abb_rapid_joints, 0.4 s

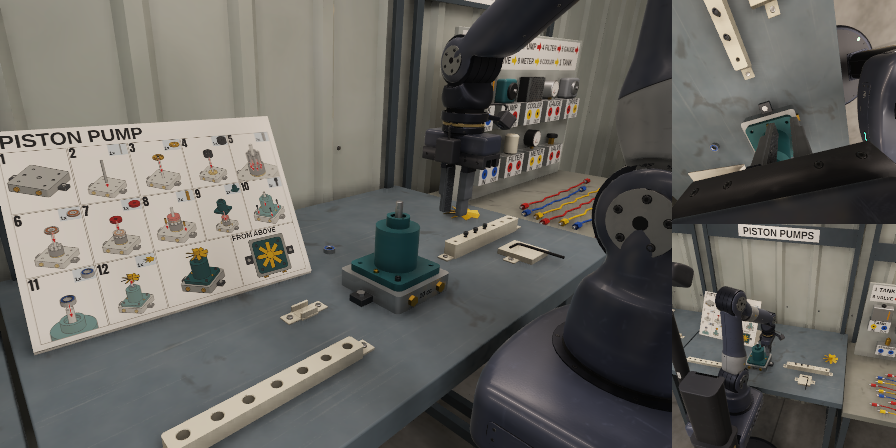R joints 14 12 113 1 55 -104, 357 -72 140, 1 1 -100, -100 1 -1, 20. Torso joints 524. Base. Camera -19 519 352, 70 -62 -34, -66 -75 1
MoveAbsJ [14.2,12.2,112.9,0.8,54.7,-104.3], vmax, fine, tool0;
g_MoveTo 20.0;
Set_torso [523.6];
Set_base [0.0,0.0,0.0];

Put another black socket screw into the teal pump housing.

MoveAbsJ [29.0,23.9,103.3,0.5,52.7,-120.4], vmax, fine, tool0;
Set_base [0.0,0.1,0.0];
